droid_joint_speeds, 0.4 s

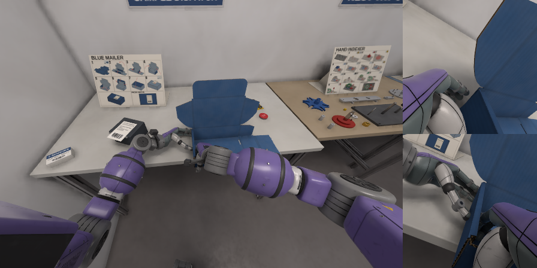R joints 71 20 -86 105 19 -68 82, 430 95 879, -2 23 -97, 97 23 3, 70, tips 15 4 124, 22 89 125, 4 89 125, -12 89 121. L joints 25 21 -1 89 74 -49 24, 523 147 903, 13 -92 -37, -97 -20 14, 96, tips 12 12 122, 21 -106 124, 4 -107 125, -13 -106 122. Torso joints 489. Base. Head 12 47. Camera 129 16 1381, 67 14 -73, 21 -98 0

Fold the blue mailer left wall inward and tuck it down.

[0.00, 0.00, 0.00, 0.00, 0.00, 0.00, 0.00, 0.19, 0.000, 0.000, 0.000, 0.000, 0.000, 0.000, 0.000, 0.000, 0.000, 0.000, 0.000, 0.000, 0.07, 0.13, 0.04, 0.22, -0.24, -0.23, 0.61, 0.00, 0.000, 0.000, 0.000, 0.000, 0.000, 0.000, 0.000, 0.000, 0.000, 0.000, 0.000, 0.000, 0.000, 0.000, 0.000, 0.000, 0.00, 0.00]
